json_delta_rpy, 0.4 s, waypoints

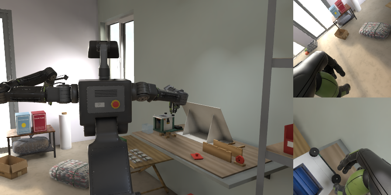R 513 -603 165, 0 0 -100, 65 -76 0, 30, tips 15 25 124, 23 70 125, 6 70 125, -10 40 66, -21 39 59. L 330 328 309, 0 1 -100, -94 -34 -1, 9, tips 15 -29 124, 15 -64 125, 7 -44 74, -10 -40 66, -22 -39 60. Base. Camera -1391 128 571, 96 -25 -14, -26 -97 0

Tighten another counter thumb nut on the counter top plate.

{"right": {"position": {"x": -0.2, "y": 0.5, "z": -7.9}, "grip": 0.34, "thumb": {"thumb_x": -0.2, "thumb_y": -1.9, "thumb_z": 0.2}, "index": {"index_x": 0.0, "index_y": 1.0, "index_z": 0.1}, "middle": {"middle_x": 0.0, "middle_y": 0.9, "middle_z": 0.2}, "ring": {"ring_x": -0.3, "ring_y": 0.1, "ring_z": -0.2}, "little": {"little_x": 0.2, "little_y": 0.0, "little_z": 0.3}}, "left": {"position": {"x": 0.0, "y": -0.1, "z": 0.0}, "thumb": {"thumb_x": -0.1, "thumb_y": -0.2, "thumb_z": 0.0}, "index": {"index_x": -0.1, "index_y": 0.3, "index_z": -0.1}, "middle": {"middle_x": 0.0, "middle_y": 0.0, "middle_z": 0.1}, "ring": {"ring_x": 0.0, "ring_y": 0.1, "ring_z": 0.0}, "little": {"little_x": -0.1, "little_y": -0.8, "little_z": -0.8}}, "base": {"forward": 0.0, "left": 0.1, "turn_left": 0.0}}
